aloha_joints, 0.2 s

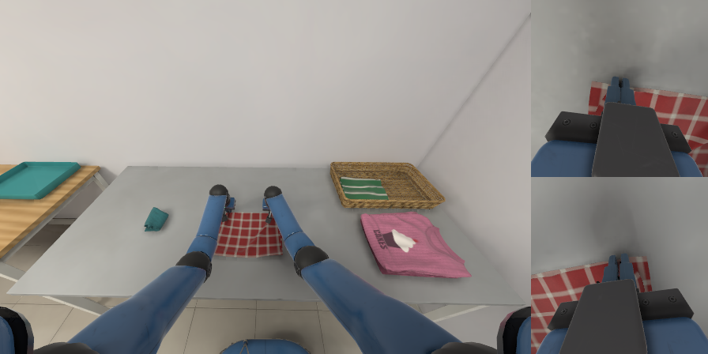R joints -19 39 51 -7 -73 22, 698 -36 826, 32 -2 -95, -5 -100 0, 8. L joints -1 35 59 0 -74 -1, 710 198 825, 33 -1 -94, -5 -100 0, 5. Torso joints 668. Base. Head 0 42. Camera 114 0 1601, 74 0 -67, 0 -100 0
[-0.026, 0.607, 1.022, 0.005, -1.294, -0.024, 0.05, -0.324, 0.687, 0.884, -0.126, -1.268, 0.391, 0.08, 0.668, 0.000, 0.000, 0.000, 0.000, 0.734]

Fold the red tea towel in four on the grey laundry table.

[-0.026, 0.607, 1.025, 0.005, -1.297, -0.024, 0.43, -0.325, 0.684, 0.890, -0.127, -1.271, 0.391, 0.44, 0.668, 0.000, 0.000, 0.000, 0.000, 0.736]
